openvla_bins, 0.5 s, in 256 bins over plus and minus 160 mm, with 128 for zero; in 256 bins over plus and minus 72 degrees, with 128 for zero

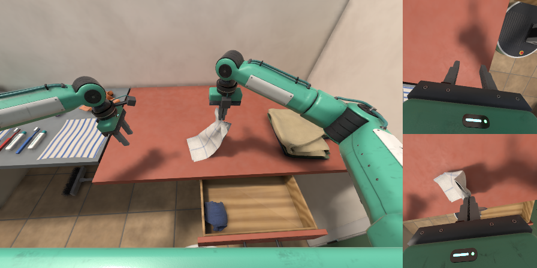R 81 -69 645, -2 67 74, 100 0 3, 2. L -283 12 617, 18 64 75, 6 75 -66, 46. Base. Head 0 48. Camera 1444, 0 -67 -75

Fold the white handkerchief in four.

129 107 96 128 129 126 0 128 128 128 128 128 128 106 128 128 128 128 128
